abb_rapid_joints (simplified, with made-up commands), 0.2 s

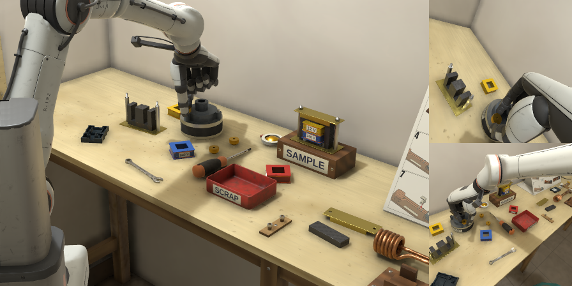R joints 36 20 94 14 37 -46, 639 -339 87, 1 0 -100, 96 -27 1, 10, tips 22 43 177, 22 88 179, 9 62 105, -14 57 94, -31 56 84. Torso joints 371. Base. Camera -1066 -263 799, 90 -8 -43, -8 -100 1
MoveAbsJ [36.1,19.8,94.5,14.1,37.3,-46.4], v10, fine, tool0;
g_MoveTo 10.0;
Set_thumb [21.8,43.5,176.5];
Set_index [22.1,87.7,178.6];
Set_middle [8.9,61.8,105.3];
Set_ring [-14.1,57.3,93.7];
Set_little [-30.6,55.9,84.2];
Set_torso [370.8];
Set_base [0.0,0.0,0.0];

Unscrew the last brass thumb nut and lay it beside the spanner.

MoveAbsJ [37.5,21.1,92.7,18.7,41.5,-58.2], v100, fine, tool0;
g_MoveTo 9.3;
Set_thumb [21.3,43.6,176.4];
Set_index [22.1,84.3,178.3];
Set_middle [8.9,61.9,105.5];
Set_ring [-14.1,57.3,93.2];
Set_little [-30.0,56.0,84.2];
Set_base [0.1,-0.1,0.0];
